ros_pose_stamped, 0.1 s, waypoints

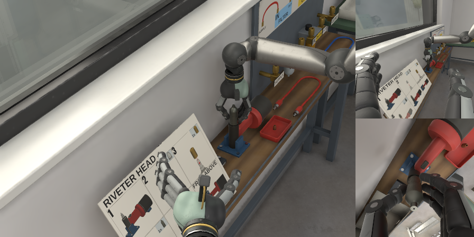R 599 -256 148, 1 0 -100, -87 -50 -1, 26, tips 0 -23 145, 23 18 147, 0 20 147, -23 18 147. L 465 334 484, 41 -91 -7, -90 -39 -21, 126, tips 0 76 145, 23 -74 147, 0 -74 147, -23 -74 147. Base. Camera 190 906 1127, 37 -69 -62, -91 -42 -8
right_pose: {position: {x: 0.5993, y: -0.2561, z: 0.1482}, orientation: {x: -0.866, y: 0.500, z: -0.002, w: 0.003}}
right_gripper: {position: 0.0256}
right_thumb: {thumb_x: 0.0000, thumb_y: -0.0231, thumb_z: 0.1448}
right_index: {index_x: 0.0230, index_y: 0.0179, index_z: 0.1465}
right_middle: {middle_x: 0.0000, middle_y: 0.0202, middle_z: 0.1469}
right_ring: {ring_x: -0.0230, ring_y: 0.0177, ring_z: 0.1465}
left_pose: {position: {x: 0.4646, y: 0.3341, z: 0.4840}, orientation: {x: 0.568, y: -0.460, z: 0.609, w: 0.307}}
left_gripper: {position: 0.1261}
left_thumb: {thumb_x: 0.0000, thumb_y: 0.0757, thumb_z: 0.1449}
left_index: {index_x: 0.0230, index_y: -0.0741, index_z: 0.1465}
left_middle: {middle_x: 0.0000, middle_y: -0.0741, middle_z: 0.1465}
left_ring: {ring_x: -0.0230, ring_y: -0.0741, ring_z: 0.1465}
base: {forward: 0.0000, left: 0.0000, turn_left: 0.000}

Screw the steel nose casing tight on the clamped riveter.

right_pose: {position: {x: 0.5993, y: -0.2561, z: 0.1481}, orientation: {x: -0.812, y: 0.584, z: -0.002, w: 0.003}}
right_gripper: {position: 0.0078}
right_thumb: {thumb_x: 0.0000, thumb_y: -0.0008, thumb_z: 0.1348}
right_index: {index_x: 0.0230, index_y: 0.0074, index_z: 0.1423}
right_middle: {middle_x: 0.0000, middle_y: 0.0064, middle_z: 0.1418}
right_ring: {ring_x: -0.0230, ring_y: 0.0072, ring_z: 0.1423}
left_pose: {position: {x: 0.4647, y: 0.3342, z: 0.4839}, orientation: {x: 0.568, y: -0.460, z: 0.609, w: 0.306}}
base: {forward: -0.0001, left: 0.0001, turn_left: 0.001}
